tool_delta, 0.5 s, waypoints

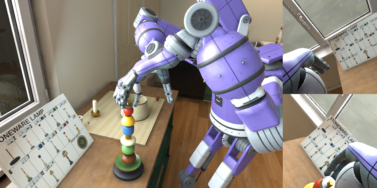R -40 381 691, 0 100 0, -99 0 -14, 33, tips 14 22 124, 24 69 125, 6 70 125, -10 43 56. L 24 240 475, -1 100 0, 100 1 -9, 96, tips 15 12 123, 21 -106 124, 4 -106 125, -13 -107 122. Base. Camera 722, 1 44 90, 100 -3 0

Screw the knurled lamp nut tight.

R499499500500500383501t501500500i500503500m500501500r500497509 L500500500501499500500 B499500500
